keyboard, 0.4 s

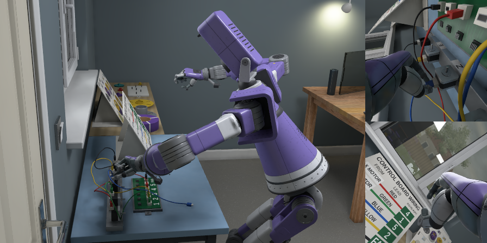R -6 509 2054, -68 70 23, -73 -62 -28, 14, tips 17 27 106, 17 67 108, 7 43 74, -10 40 66. L -255 754 1501, -86 50 -13, 15 0 -99, 2, tips 15 -35 125, 16 -60 125, 7 -44 64, -10 -42 57. Base. Camera 843, 1 32 95, 100 -3 0

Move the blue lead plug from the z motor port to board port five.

L> d1 r6 s1 x2 middle 0 -1 -2 ring 0 -1 -1
